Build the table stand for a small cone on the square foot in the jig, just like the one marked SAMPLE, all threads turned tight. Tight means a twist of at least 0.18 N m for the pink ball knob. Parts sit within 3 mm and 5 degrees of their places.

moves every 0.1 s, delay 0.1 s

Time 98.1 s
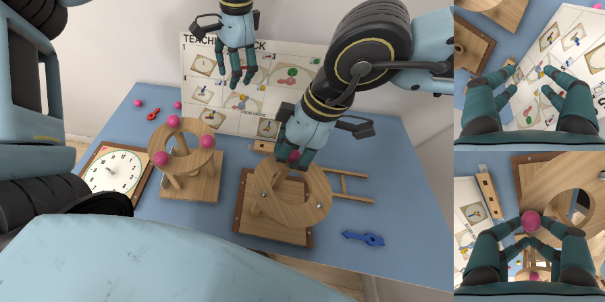C559 R532578297492600503471500404022t518484631i519521631m481505627r481495627e600513254 L506566346501600500459500591042t519529631i519471631m481471631r481529631e434517318 E521558

R500500499500508500500
R500500499500508500500
R500500499500508500500
R500500500500508500500
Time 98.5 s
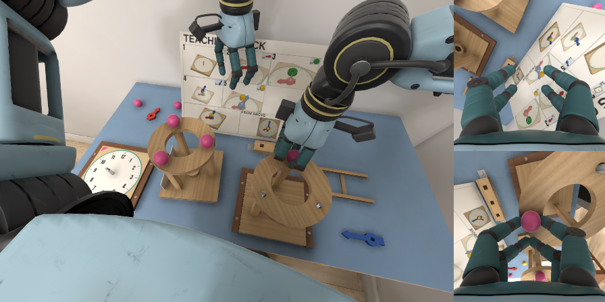C559 R532578298493600503462500407022t518483631i519521631m481505627r481495627e600513254 L506566346501600500459500591042t519529631i519471631m481471631r481529631e434517318 E521558

R500500499501508500500
R500500499501508500500
R500500499501509500500
R501500500500514500500
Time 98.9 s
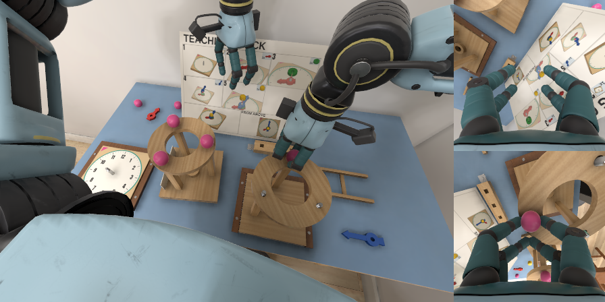C559 R532578298493600504455501411022t518483631i519521631m481505627r481495627e599512254 L506566346501600500459500591042t519529631i519471631m481471631r481529631e434517318 E521558

R501500501500518500500
R501500501500517500500
R501500500500514500500
R500500500500511500500
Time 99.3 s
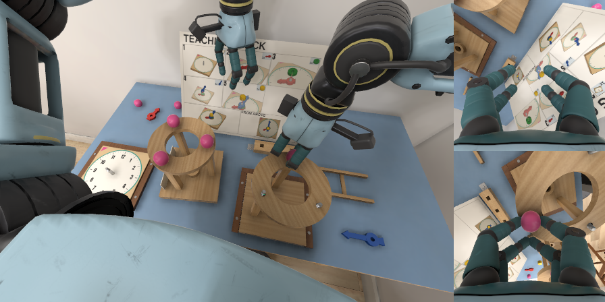C559 R533578299494600505441500419022t518483631i519521631m481505627r481495627e599511253 L506566346501600500459500591042t519529631i519471631m481471631r481529631e434517318 E521558

R500500500500510500500t501522490i499465482
R500500500500509500500i499465482
R500500499500500500500i499465482
Ri499465482
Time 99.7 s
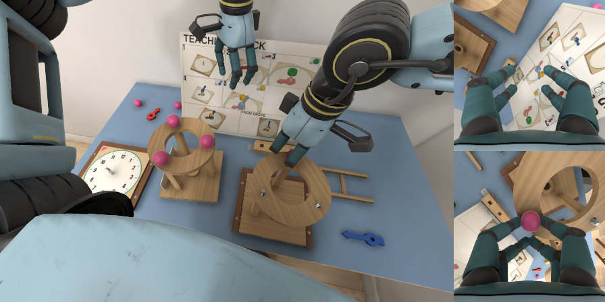C559 R533578299494600505433500425022t518483631i519521631m481505627r481495627e598510253 L506566346501600500459500591042t519529631i519471631m481471631r481529631e434517318 E521558

Ri498465482
Ri498465482
Ri498465482
Ri498465481
R499499498500497500500i498465481
